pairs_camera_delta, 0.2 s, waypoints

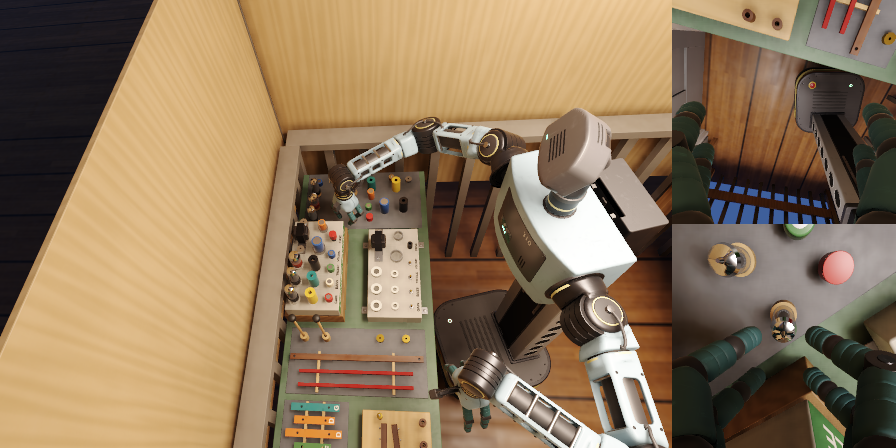R 43 -30 1526, 12 51 85, 76 51 -41, 31, tips 19 -24 131, 19 23 131, -19 23 131, -19 -23 131. L 293 386 968, 12 51 85, -19 -83 53, 112, tips 19 66 131, 19 -66 131, -19 -66 131, -19 66 131. Base. Camera 2176, -12 -51 -85

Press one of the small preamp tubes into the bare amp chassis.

R: position x=+2 y=+8 z=+14 rotation rx=+0.1 ry=+0.0 rz=+0.1 grip=-8 thumb thumb_x=+0 thumb_y=+5 thumb_z=+0 index index_x=+0 index_y=-4 index_z=+0 middle middle_x=+0 middle_y=-4 middle_z=+0 ring ring_x=+0 ring_y=+4 ring_z=+0 | L: position x=+0 y=+0 z=+0 rotation rx=-0.1 ry=+0.0 rz=+0.0 | base forward=+0 left=+0 turn_left=+0.0
